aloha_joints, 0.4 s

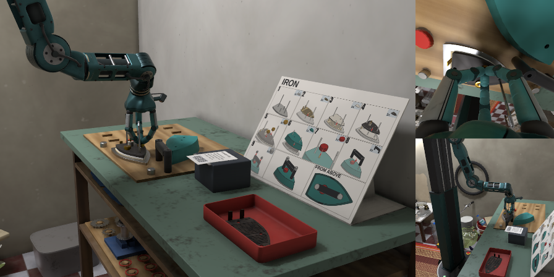R joints -20 10 76 39 -74 103, 411 194 60, 0 0 -100, 1 -100 0, 1, tips 0 -8 150, 8 5 150, -8 5 150. Torso joints 833. Base. Camera 238 -1181 440, 26 93 -26, 96 -27 1
[-0.357, 0.182, 1.327, 0.676, -1.300, 1.801, 0.01, 0.000, -0.008, 0.150, 0.008, 0.005, 0.150, -0.008, 0.005, 0.150, 0.833, 0.000, 0.000, 0.000]

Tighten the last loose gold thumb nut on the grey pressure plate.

[-0.471, 0.063, 1.462, 0.262, -0.872, 2.733, 0.15, 0.000, -0.019, 0.155, 0.018, 0.010, 0.155, -0.017, 0.010, 0.155, 0.832, 0.000, 0.000, 0.000]
